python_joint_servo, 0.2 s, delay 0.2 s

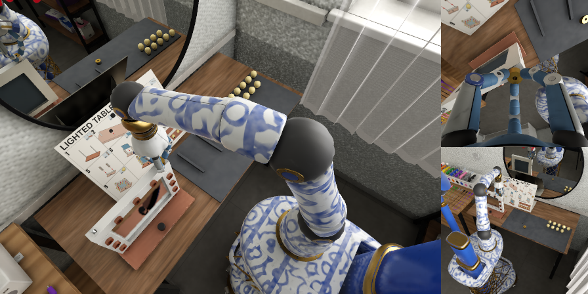R joints -30 18 -19 88 6 75 163, 500 124 289, 0 0 -100, -88 -47 0, 22, tips 0 -19 145, 17 10 145, -16 9 145. Torso joints 469. Base. Camera 171 277 905, 30 -41 -86, -80 -60 0
arm.servo_j([-0.532, 0.318, -0.331, 1.531, 0.103, 1.312, 2.838])
arm.gripper.move(0.022)
arm.move_thumb(0.000, -0.019, 0.145)
arm.move_index(0.017, 0.010, 0.145)
arm.move_middle(-0.016, 0.009, 0.145)
torso.move(0.469)
base.move(0.000, 0.000, 0.000)

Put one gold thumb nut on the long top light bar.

arm.servo_j([-0.422, 0.307, -0.192, 1.538, 0.061, 1.305, 1.962])
arm.gripper.move(0.029)
arm.move_thumb(0.000, -0.024, 0.145)
arm.move_index(0.021, 0.012, 0.146)
arm.move_middle(-0.020, 0.012, 0.146)
